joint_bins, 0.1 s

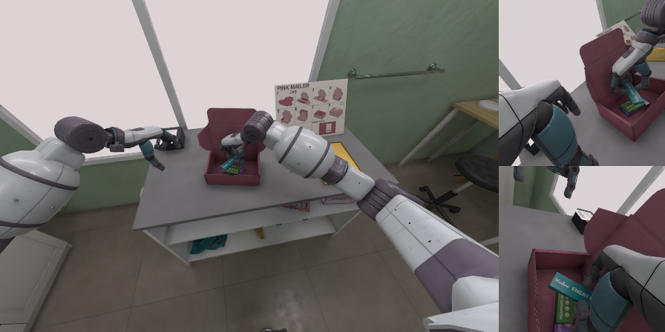R joints 71 32 -53 103 48 -69 13, 730 -9 80, -1 1 -100, 74 67 0, 13, tips 25 34 133, 26 80 135, 9 55 79. L joints 55 55 -27 113 70 -60 9, 700 235 176, 4 -27 -96, -86 49 -17, 59, tips 21 -4 154, 21 -112 155, 9 -54 93. Torso joints 459. Base. Head -8 49. Camera 205 -10 634, 65 -9 -75, -14 -99 0

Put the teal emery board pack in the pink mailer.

125 127 127 124 125 133 126 0 128 128 128 128 128 128 128 128 128 128 128 128 128 128 128 128 126 128 128 128 128 128 128 128 128 128 128 128 128 128 128 128
